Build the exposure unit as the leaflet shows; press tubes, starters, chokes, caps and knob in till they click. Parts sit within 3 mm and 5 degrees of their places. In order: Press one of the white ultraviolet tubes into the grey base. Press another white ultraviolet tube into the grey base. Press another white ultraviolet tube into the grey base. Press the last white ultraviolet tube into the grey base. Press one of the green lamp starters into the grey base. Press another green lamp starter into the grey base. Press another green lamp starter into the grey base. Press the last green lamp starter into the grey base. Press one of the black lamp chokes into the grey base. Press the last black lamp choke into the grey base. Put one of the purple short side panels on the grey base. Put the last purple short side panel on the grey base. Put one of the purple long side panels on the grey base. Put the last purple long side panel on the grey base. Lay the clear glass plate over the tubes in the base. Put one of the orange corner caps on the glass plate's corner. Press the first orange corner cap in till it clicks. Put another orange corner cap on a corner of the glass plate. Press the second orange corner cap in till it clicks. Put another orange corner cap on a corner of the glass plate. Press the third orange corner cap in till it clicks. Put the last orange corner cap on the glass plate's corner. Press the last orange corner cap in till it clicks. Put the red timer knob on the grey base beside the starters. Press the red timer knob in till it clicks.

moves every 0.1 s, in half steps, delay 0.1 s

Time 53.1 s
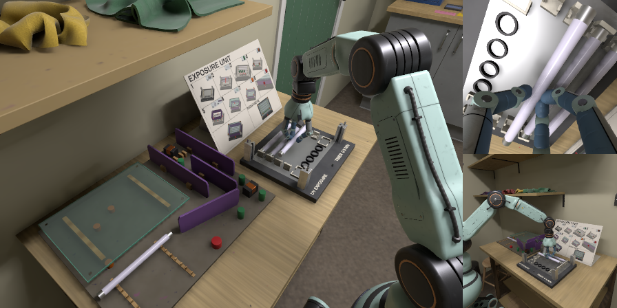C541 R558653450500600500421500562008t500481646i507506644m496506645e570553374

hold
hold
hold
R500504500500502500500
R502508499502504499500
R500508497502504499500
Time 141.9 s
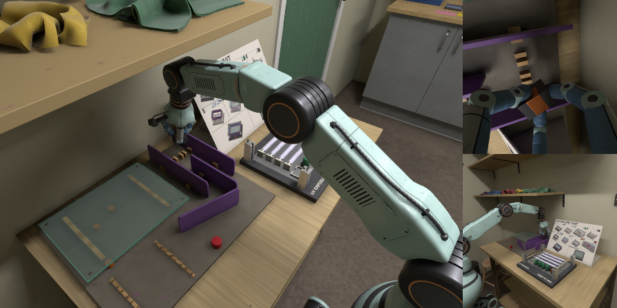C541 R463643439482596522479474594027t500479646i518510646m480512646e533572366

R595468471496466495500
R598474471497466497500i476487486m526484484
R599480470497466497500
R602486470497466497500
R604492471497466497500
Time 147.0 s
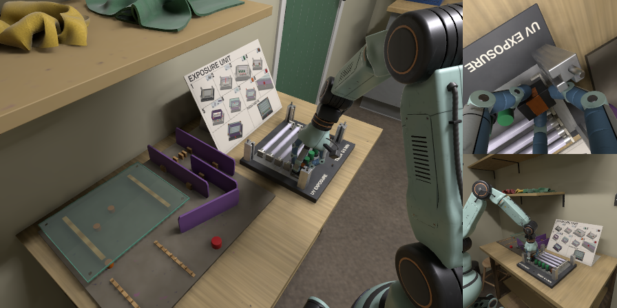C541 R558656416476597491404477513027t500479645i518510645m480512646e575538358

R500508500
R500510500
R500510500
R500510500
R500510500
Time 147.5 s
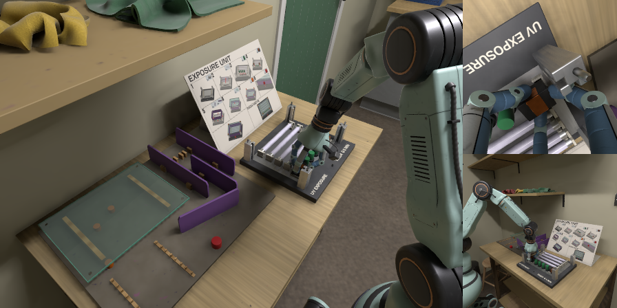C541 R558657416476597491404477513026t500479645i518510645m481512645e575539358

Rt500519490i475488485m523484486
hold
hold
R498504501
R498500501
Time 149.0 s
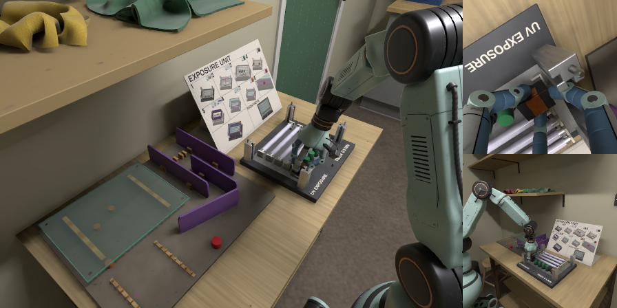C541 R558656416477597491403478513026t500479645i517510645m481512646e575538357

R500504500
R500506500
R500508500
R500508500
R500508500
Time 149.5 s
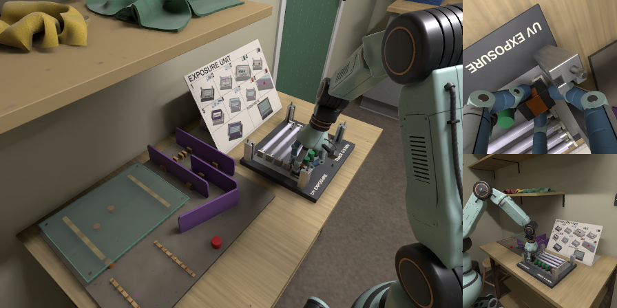C541 R558657416479597490403480513026t500479645i517510645m481512645e574539358

R500510500
R498508501
Rt500520489i476488486m524484485
hold
hold
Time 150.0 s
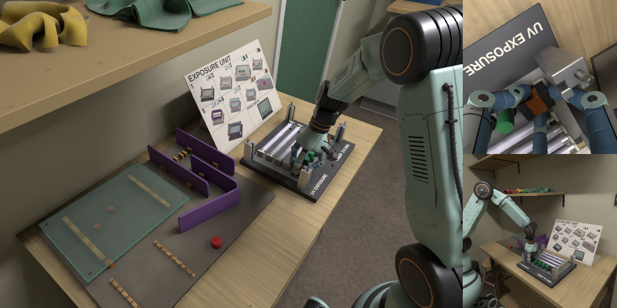C541 R558659416479597490403480513026t500479645i517510645m481512646e574540359

R500506500t500528483i467482476m534478474
R500510500t500532480i463480470m538476468
R500514503t500532479i463479469m538475467
R500518503
R500522503t500531481i463478468m539476467
R498526501
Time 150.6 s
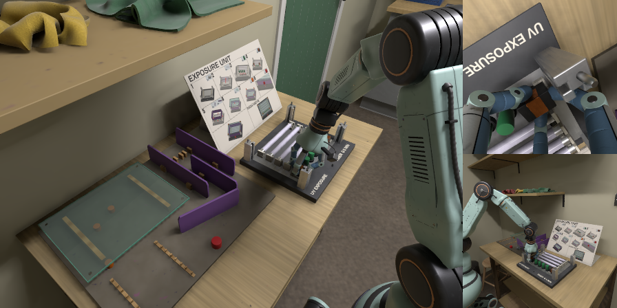C541 R558659416479597491403480513025t500481644i516510644m481512645e574540359

R498530501
R498534501
R497534503
R497534503
hold
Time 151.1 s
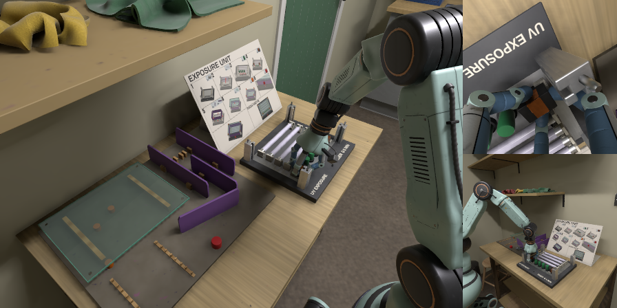C541 R558660416478597492403479513025t500481644i517511644m482513645e574540359

R497534503496498498500
R497532503t500528484i465478472m536476471
R497526503t500523488i470482479m530479478
R497516503t500517492i476485486m524483485
R497510503t500512495i482489491m518487490
R498502504t500510497i485491494m515489493
R500496503t500509497i487492494m513490494
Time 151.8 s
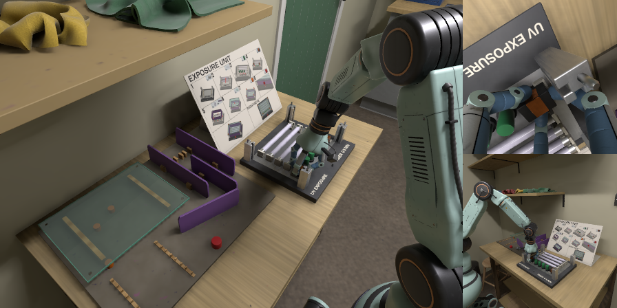C541 R558659416479597491403480513026t500480644i517510645m482513645e574540359

R500494503t500508497i489494495m511492495
R500494503t500508497i490495495m511493495
Rt500507497i491495496m510494495
Ri492496496m509494496
Rt500507498i492496497
Rt500505498i494497497m507496497
Rt500502499i498499499m502499499
Rt500499500i501500500m499501500
Rt500497500i502501500m497502500
hold
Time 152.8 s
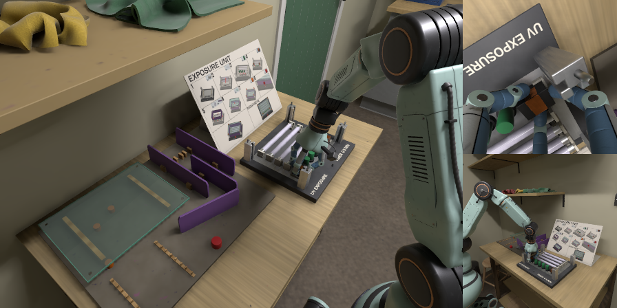C541 R558659416479597490403481513030t500476646i519511646m480512646e574540359

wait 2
Rm497502500
R500494503
R498482501m496503501
R496466501502504499500
R481460495500512497500m500501500
R460460489498518494500t500501500m501499500
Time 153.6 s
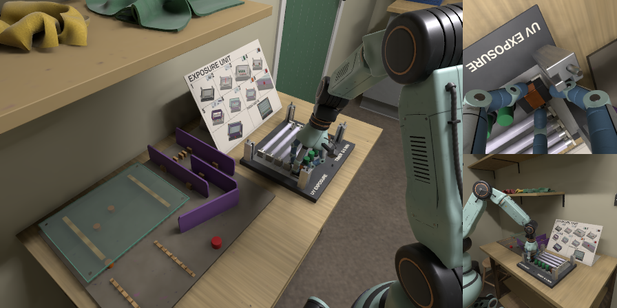C541 R557655416480597491403481514035t500474646i520511646m477515646e574538357

R438456481498524491500t500499500i502502500
R420452475498528491500i503502500m500499500
R411458467498530491500
R408468462497532490500
R411480455500534490500
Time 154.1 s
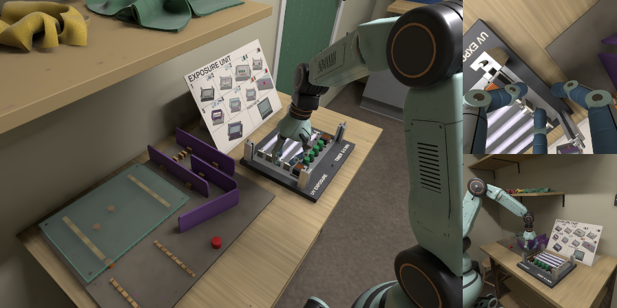C541 R540643411485599493407488536037t500473646i522513646m477514646e570534346

R411492449500534490500
R412500443499532493500
R413508439499532493500
R415510438501532492500
R415512438502530493500
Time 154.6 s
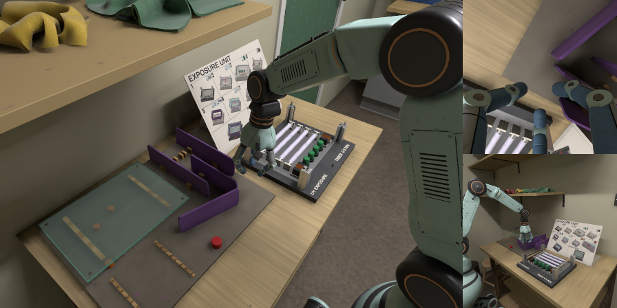C541 R516641397492600497422496562037t500473646i523513646m477514646e564533340

R418510438501526494500
R422508440501524494500
R431506448502522496500
R444504458502518499500
R464502472500514497500
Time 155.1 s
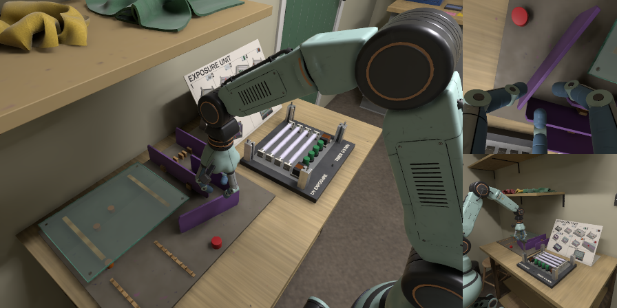C541 R495644381498600500439499579037t500473646i523513646m477514646e555536338

R479502484500512497500
hold
R499500498
hold
hold
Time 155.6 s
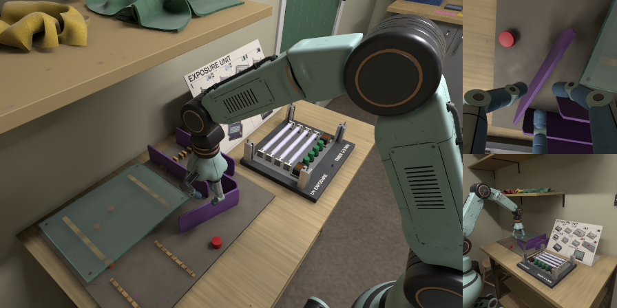C541 R489644377500600500445500584037t500473646i523513646m477514646e552537337

R500514500t500504500i497498500m504497500
R500526500
R500532500t500504500m503498500
R500532500t500503499i496498499m504498498
R500526500500500503500t500511496i486492494m514492493
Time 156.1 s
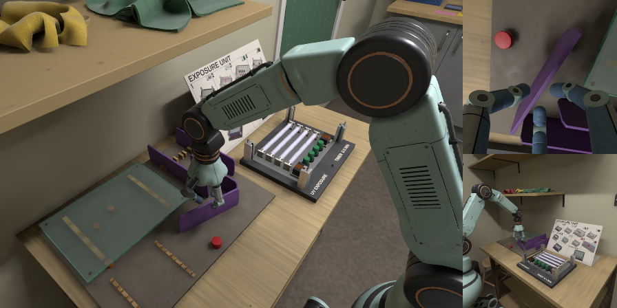C541 R489650377500600500445500584029t500478646i520511646m481511646e550539338

R500520500t500503499i496498499m504498498
R500510500500500500500t500508497i490495495m510494495
R500504500t500494503i507504504m492504504
hold
Rt500493503m491505505
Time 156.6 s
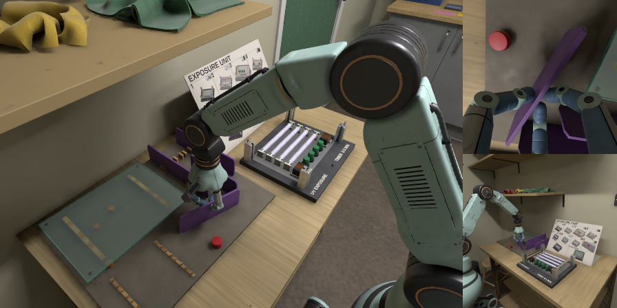C541 R489653377499600500445500584016t500482645i514508644m487507644e548540339

hold
Rt500502500i498499500m501500500
Rt500506500i495498500m505497500
hold
Rt500505500i495497500m505497500
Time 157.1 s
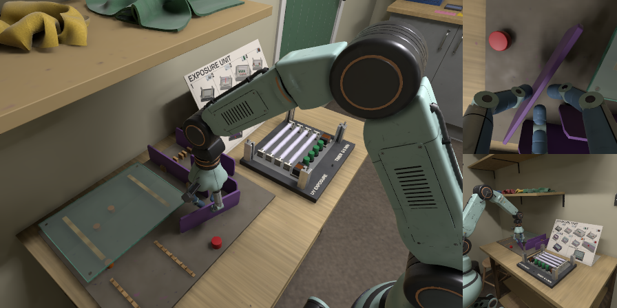C541 R489653377499600500445500584021t500482647i516509647m484509647e549540339

Rt500505500i495497500m505497500
Rt500505500i495497500m505497500
Rt500505500i495497500m505497500
Rt500500499i499499499m506497499
Rt500500499m506496499
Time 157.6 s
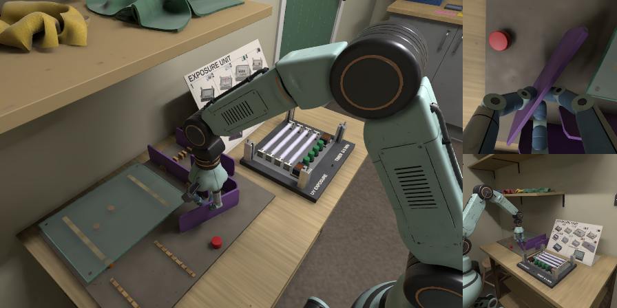C541 R489653377499600500445499584009t500487648i510507647m490507648e549540339

Rm506496499
Rt500511495i489493494m510493493
Rt500523488i475485483m523486481
Rt500532479i467480470m531480468
Rt500531479i468480469m532480466
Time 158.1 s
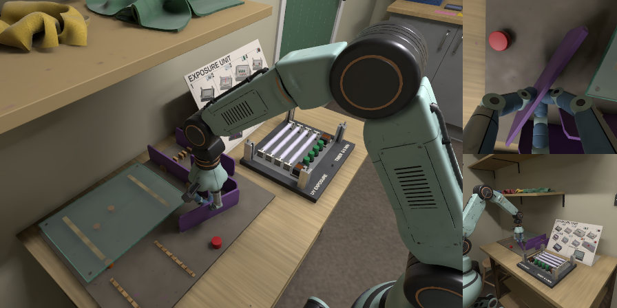C541 R489653377499600500445500584001t500488646i506505645m495504646e548540339

Rt500530479
hold
hold
R500476500
R501456502
R511460507
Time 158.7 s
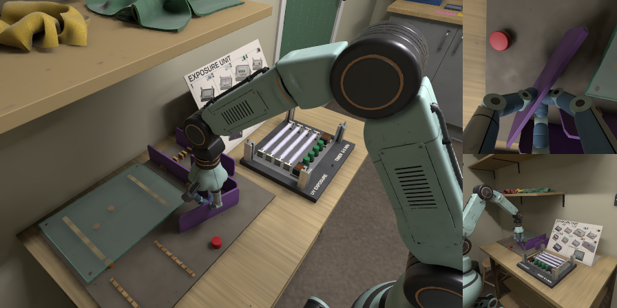C541 R489651377499600500445500584000t500489646i505505645m496505646e549540339

R523472512500502500500
R536474522500508500500
R547470529500516500500
R560464538500520500500
R568460548500522500500
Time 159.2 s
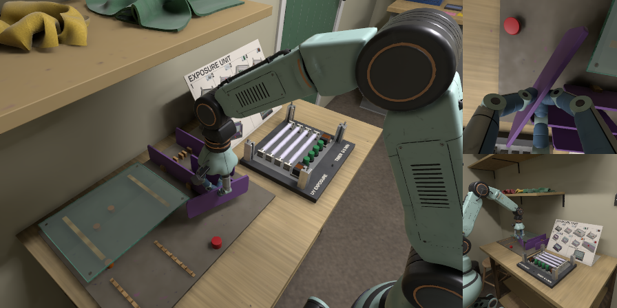C541 R497642381499600500450499587000t500489646i505505645m496505646e556535337

R574460555499522498500
R577462561499524498500
R578466566502524499500
R575470568502524499500
R573474569500524497500
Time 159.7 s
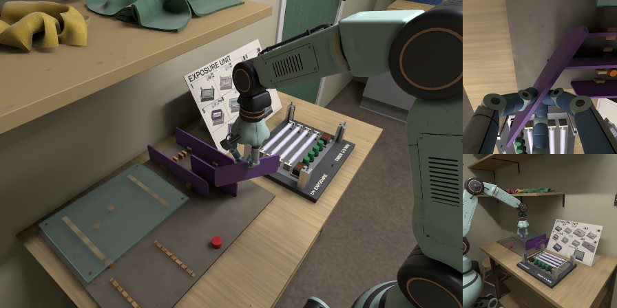C541 R517632397499600500470499595000t500489646i505505645m496505646e566531336

R571478573500524497500
R570482575500524500500
R569486578500526500500
R569490580502526499500
R566492580502526499500
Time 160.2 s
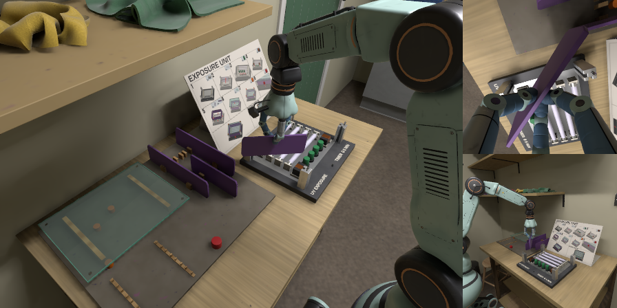C541 R536626416499600500493500600000t500489646i505505645m496505646e569533343

R566494583502526499500
R565498581502524499500
R565502581502524499500
R563504583502524499500
R562506584500526500500
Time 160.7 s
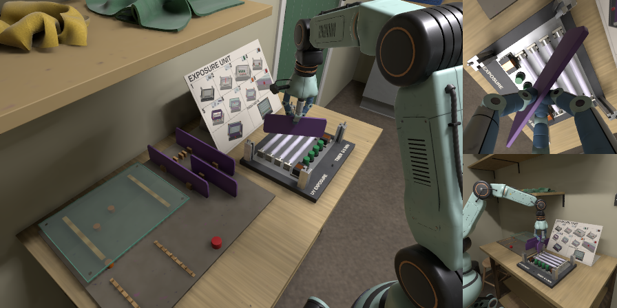C541 R554625439499600500517500599000t500489646i505505645m496505646e572539357

R562508584500526500500
R563512585502526499500
R560514582502526499500
R558514579502528499500
R554514572502528499500
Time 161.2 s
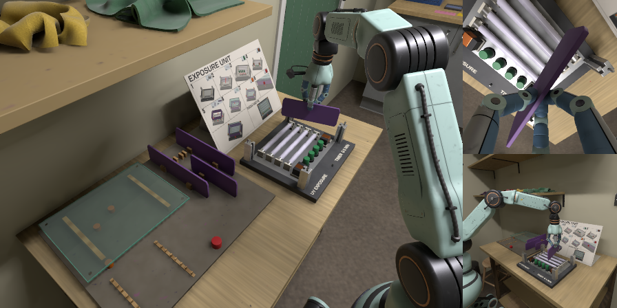C541 R571627462499600500541500591000t500489646i505505645m496505646e578553376

R543512558502524499500
R533510543502520499500
R519506526501516502500
R510504512501510502500
R504502505502504499500
